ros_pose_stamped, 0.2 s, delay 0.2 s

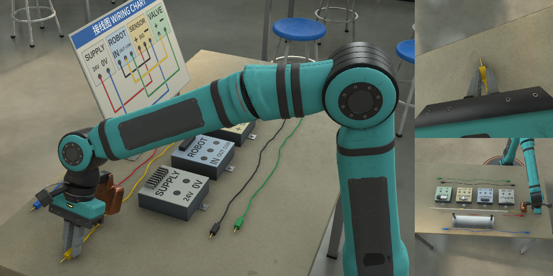R 669 252 15, 2 36 -93, 100 -4 0, 12. Camera 40 865 835, 38 -75 -54, -89 -45 1
pose: {position: {x: 0.6693, y: 0.2517, z: 0.0148}, orientation: {x: -0.710, y: -0.680, z: -0.133, w: 0.127}}
gripper: {position: 0.0118}

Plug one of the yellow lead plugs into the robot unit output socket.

pose: {position: {x: 0.6639, y: 0.2322, z: 0.0420}, orientation: {x: -0.693, y: -0.701, z: -0.133, w: 0.100}}
gripper: {position: 0.0005}
